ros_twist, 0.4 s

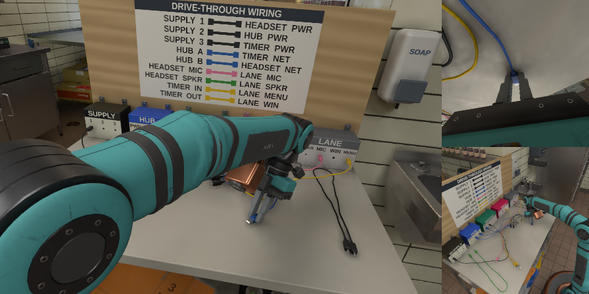R 511 -413 16, -23 33 -92, -82 -57 0, 15. Base. Camera -28 -227 490, 88 -14 -46, -12 -99 6

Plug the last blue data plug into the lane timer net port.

twist: {linear: {x: 0.022, y: -0.004, z: 0.162}, angular: {x: -0.18, y: -0.10, z: -0.29}}
gripper: {position: 0.000}
cmd_vel: {linear: {x: 0.000, y: 0.000}, angular: {z: 0.000}}
